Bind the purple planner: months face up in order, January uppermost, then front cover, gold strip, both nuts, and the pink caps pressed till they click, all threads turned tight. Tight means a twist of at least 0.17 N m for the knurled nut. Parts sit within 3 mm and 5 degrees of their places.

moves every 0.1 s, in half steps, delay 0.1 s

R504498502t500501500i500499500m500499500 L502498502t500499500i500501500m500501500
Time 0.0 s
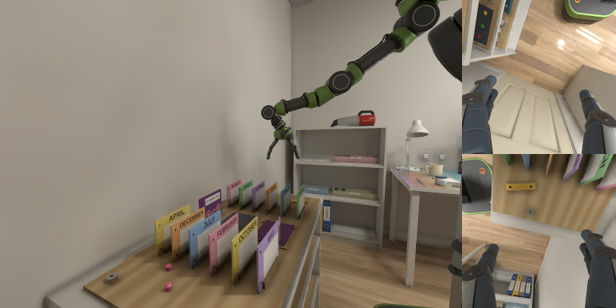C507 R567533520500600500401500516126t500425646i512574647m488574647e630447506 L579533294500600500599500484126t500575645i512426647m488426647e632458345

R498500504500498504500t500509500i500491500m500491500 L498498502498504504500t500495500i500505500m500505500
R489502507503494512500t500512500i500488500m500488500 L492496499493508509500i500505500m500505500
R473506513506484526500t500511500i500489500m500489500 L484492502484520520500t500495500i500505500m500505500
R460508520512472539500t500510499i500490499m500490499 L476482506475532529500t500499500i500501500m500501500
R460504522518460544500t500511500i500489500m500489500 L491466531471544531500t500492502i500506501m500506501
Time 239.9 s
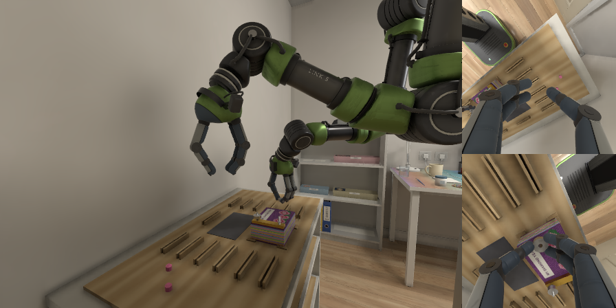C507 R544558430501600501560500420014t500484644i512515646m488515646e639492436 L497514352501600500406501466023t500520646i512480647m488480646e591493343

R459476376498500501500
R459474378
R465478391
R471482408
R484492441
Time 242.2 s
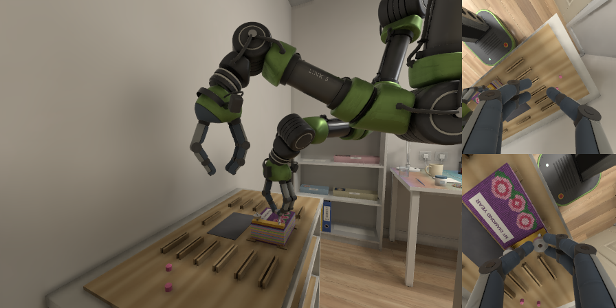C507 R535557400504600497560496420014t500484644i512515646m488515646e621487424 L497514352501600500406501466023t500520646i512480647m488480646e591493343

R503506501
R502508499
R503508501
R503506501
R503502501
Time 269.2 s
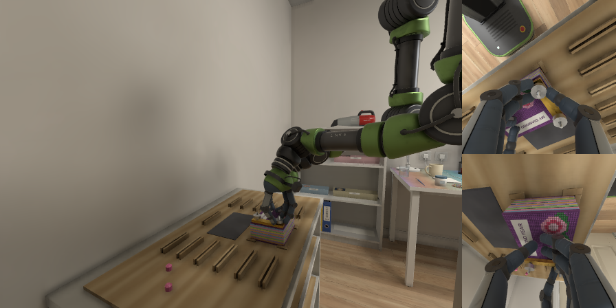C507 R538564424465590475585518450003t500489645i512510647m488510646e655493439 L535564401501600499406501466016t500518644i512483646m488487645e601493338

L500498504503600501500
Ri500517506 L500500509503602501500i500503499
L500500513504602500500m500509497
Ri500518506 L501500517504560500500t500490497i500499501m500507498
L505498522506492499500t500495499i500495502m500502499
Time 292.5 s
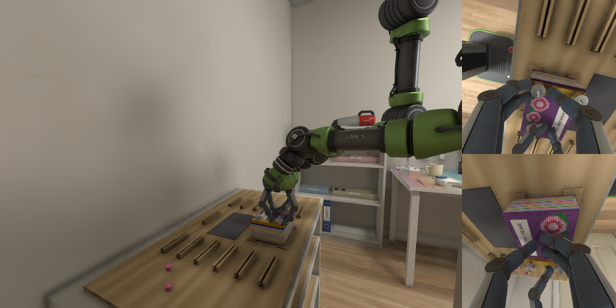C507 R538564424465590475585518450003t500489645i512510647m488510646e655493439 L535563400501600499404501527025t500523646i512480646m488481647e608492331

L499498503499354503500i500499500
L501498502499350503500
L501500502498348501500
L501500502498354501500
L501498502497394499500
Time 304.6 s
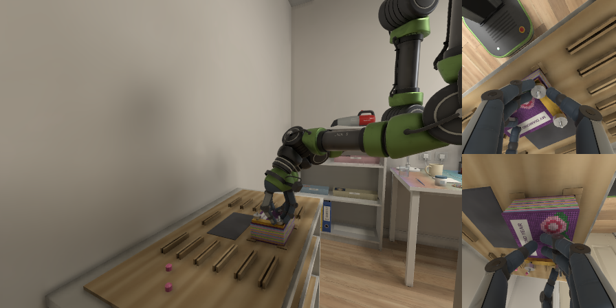C507 R538564424465590475585519450003t500489645i512510647m488510646e655493439 L536563400501600500411501455019t500520644i512485645m488482646e600493339

L503500501498386501500t500500501m500499500
L501500502497392499500t500499500i500500501m500502499
L500498500497424499500t500493498i500506499m500507498
Lt500496500i500504500m500504500
L502500499500494500500t500501501i500499500m500499501
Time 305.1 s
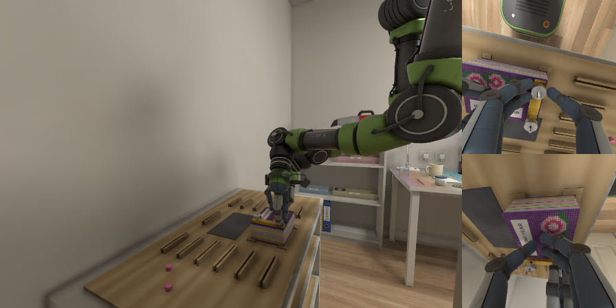C507 R538564424465590474585518450004t500489645i512510647m488510646e655493439 L536563400500600500469500405019t500520645i512484646m488483646e592492350

Ri500516505 L502500499500512500500t500496499i500502499m500503499
L502500499500540500500t500489496i500508497m500508497
L499500498500562500500t500487494i500509496m500510496
L500500500500556500500t500491496i500506498m500508497
Lt500490496i500506498m500509497
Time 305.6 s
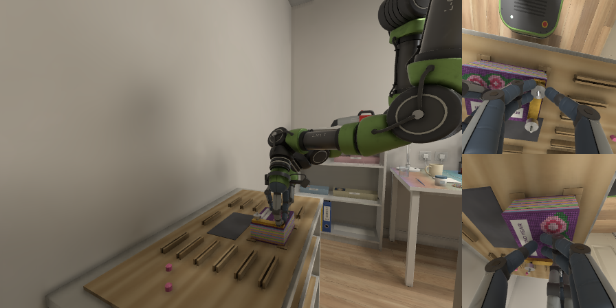C507 R538564424465590474585518450003t500489645i512510647m488510646e655493439 L536564400500600499456500410014t500517644i512487645m488485646e594493348

Lt500488495i500508497m500510496
Lm500511496
Lt500486495i500509497m500512496
hold
hold
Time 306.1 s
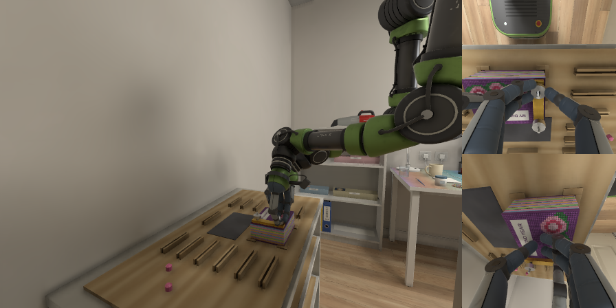C507 R538564424465590474585518450003t500489645i512510647m488510646e655493439 L536564400500600499444500417014t500517644i512488645m488485646e595493346

hold
hold
L500500500502534499500
L500500500502562499500
L500498500500560500500
hold
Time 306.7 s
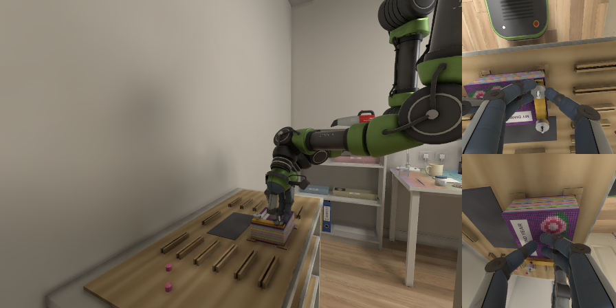C507 R538564424465590474585518450003t500489645i512510646m488510646e655493439 L536564400501600500432501426014t500517644i512488645m488485646e597493344

L500500500500512500500
hold
hold
hold
hold
hold
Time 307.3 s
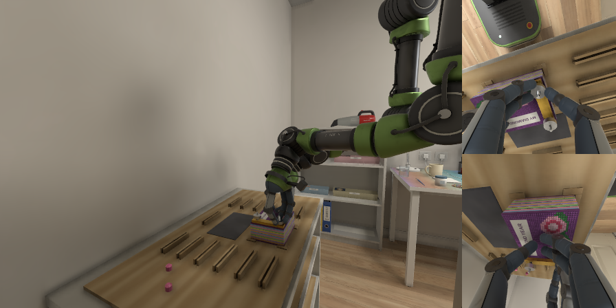C507 R538564424465590475585518450003t500489645i512510646m488510646e655493439 L536563400501600500422500437014t500517644i512487645m488485646e598493342

hold
hold
Ri500517506
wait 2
Lt500493498i500505499m500506498
L500502500500494500500t500499500i500501500m500501500
L500502500500464500500t500501500i500499500m500499500
L502502499500430500500
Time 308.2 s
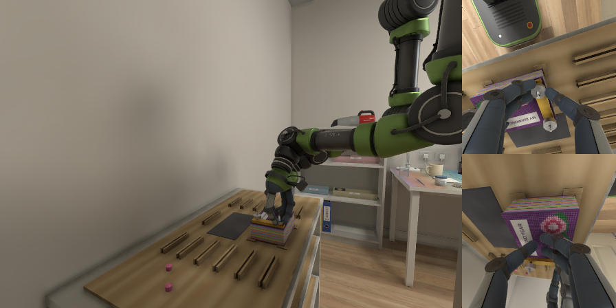C507 R538564424465590475585518450003t500489645i512510647m488510646e655493439 L536564400501600500423500436015t500518645i512487646m488484646e598493342

L503502501498406501500
L501500502498404501500
L501498502498432501500t500494499i500503500m500505499
Lt500489496i500507498m500509497
L500500500499494498500t500485494i500511496m500513495
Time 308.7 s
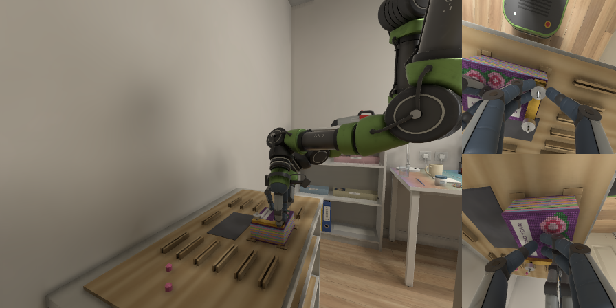C507 R538564424465590474585518450003t500489645i512510647m488510646e655493439 L536564400500600500471500404017t500519645i512487646m488484646e593492349

L500500500499512498500t500490497i500507498m500509497
L498498501500544500500t500491497m500510497
L497498499500576500500i500507498
Ri500518505 L497500499502600499500m500509497
L497500499502608499500t500488496i500509497m500509497
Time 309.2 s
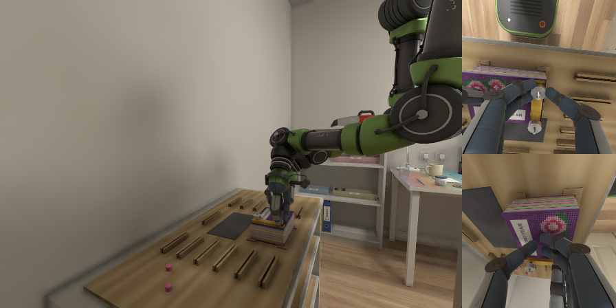C507 R538564424465590474585518450003t500489645i512510647m488510646e655493439 L536564400501600500447500415015t500518645i512487646m488485646e594493348

L498500501501610502500t500490496i500506497m500508497
L496498502501604502500t500492497i500504498m500507498
L499498503501574502500t500498499i500501499m500503499
L499500503501532502500t500501500i500499500m500499500
L503500501501474502500t500502500i500499500m500498500
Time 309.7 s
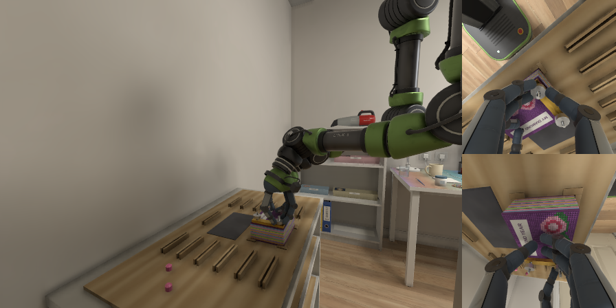C507 R538564424465590475585518450003t500489645i512510646m488510646e655493439 L535564400501600500405501470016t500518644i512487646m488485646e601493338

L502500499500428500500t500503500i500498500m500496500
L502500499500398500500t500503500i500497500
L501500502500386500500t500499500i500501500m500500499
L503500501498384501500t500498500m500501500
L502500499497390499500t500498501i500501501m500503501
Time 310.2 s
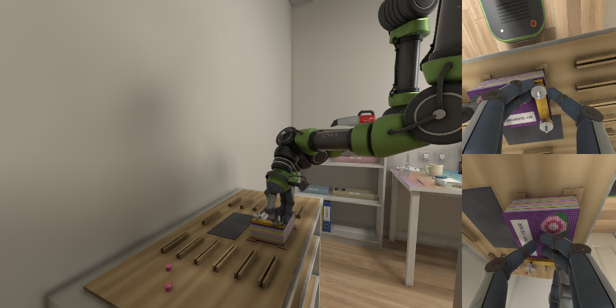C507 R538564424465590475585518450004t500489645i512510647m488510646e655493439 L536564400500600501436501423020t500521645i512486646m488482646e597493343

L502500499497424499500t500497501m500503501
Lt500498499i500501499m500501499
Ri500517505 L502500499499492498500t500492497i500507497m500505497
L500500500500510500500t500490496i500509497m500507497
L500498500500544500500i500508497
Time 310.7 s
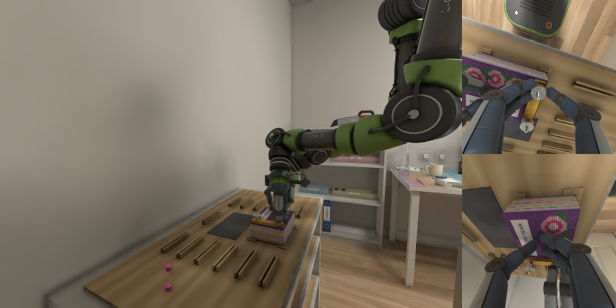C507 R538564424465590474585518450004t500489645i512510646m488510646e655493439 L536564400500600500472500404016t500519645i512487646m488484646e592492350

L500498500500576500500t500490496i500508497m500508497
L500498500500600500500t500489496i500508497
L499498498500608500500i500509497m500506498
Ri500516506 L499498498500612500500t500488495i500510496m500507498
L501500497500606500500t500490497i500509497m500505499
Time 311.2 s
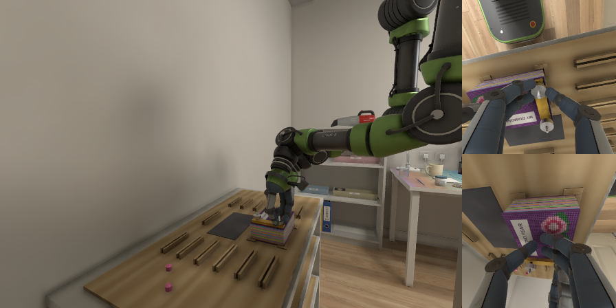C507 R538564424465590474585518450004t500489645i512511646m488510646e655493439 L535564400501600500423500436015t500518644i512486646m488486645e597493344

L501500497501576502500t500496499i500504499m500502499
L499500503501532502500t500501500i500498500m500501499
L501500502501474502500t500502500i500497500m500499499
L501500502500428500500t500503500i500496500m500498500
L503500501500398500500i500497500m500498500
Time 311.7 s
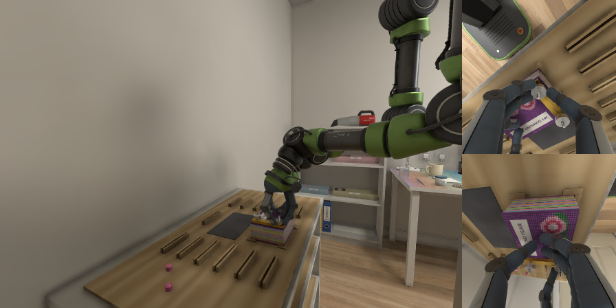C507 R538564424465590475585518450003t500489645i512510647m488510646e655493439 L536564400500600500408500461018t500520645i512486646m488484646e601493338

L501500502500388500500t500498500i500501500m500502500
L502500499498386501500t500499501i500496501m500498501
L502500499498392501500t500499500i500501500m500501500
Ri500517505 L502498499497426499500t500493497i500506498m500505498
Lt500486494i500513496m500511496
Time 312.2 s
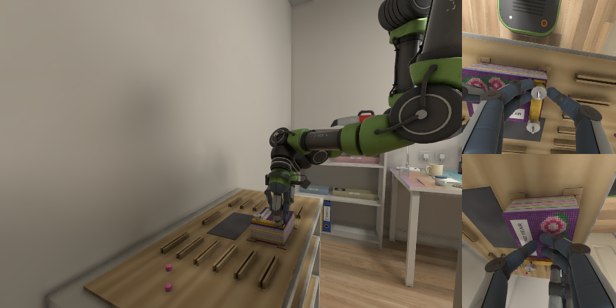C507 R538564424465590474585518450003t500489645i512510647m488510646e655493439 L536564400500600500464500407020t500521645i512484646m488483646e594493348

L500500500499492498500t500485494i500512496m500512496
L500498500500510500500i500509497m500512496
L498498501500538500500t500492497i500503499m500509497
L498498501500562500500
L498500501500556500500t500492498
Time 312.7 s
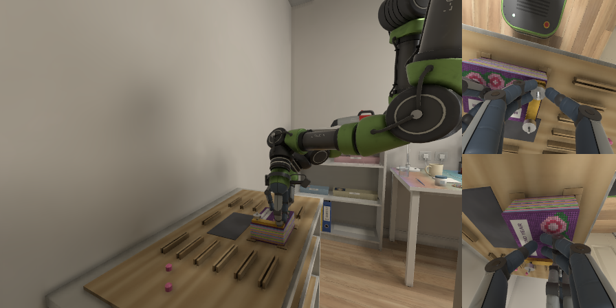C507 R538564424465590475585518450003t500489645i512510646m488510646e655493439 L536564400501600500461500408014t500518644i512489645m488485645e593492349

L500498500t500491497i500505498
Lt500489496i500507497m500508497
Lt500488496i500509497m500509497
L502500499500502500500t500487495i500510496m500510496
hold
hold
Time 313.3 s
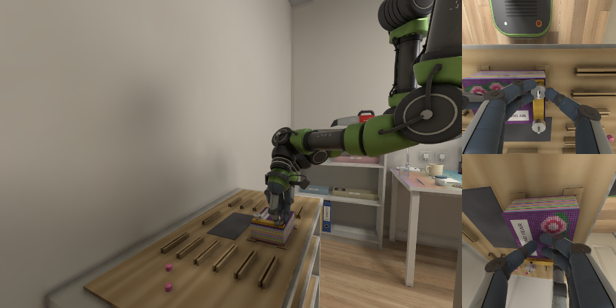C507 R538564424465590474585518450004t500489645i512510647m488510646e655493439 L536564400500600500444500417014t500517644i512488645m488486645e595493346

L502500499500534500500
L500500500500562500500
L500500500500560500500
hold
Li500513495m500508497
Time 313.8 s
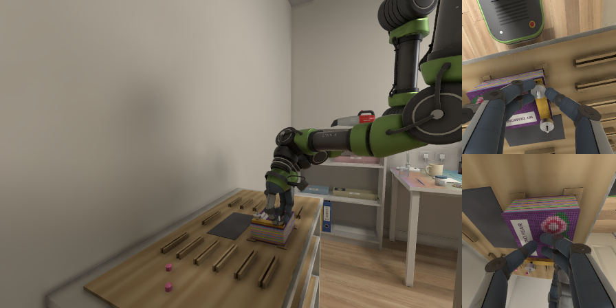C507 R538564424465590474585518450004t500489645i512510647m488510646e655493439 L535564400500600500425500433014t500518644i512486646m488487645e597493343

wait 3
Ri500516505
hold
hold
Ri500516506 Lt500494498i500507498m500504499
Lt500499500i500501500m500501500
Lt500501500i500499500m500498500
L505500496t500502500i500497500m500497500
Ri500516505 Li500498500
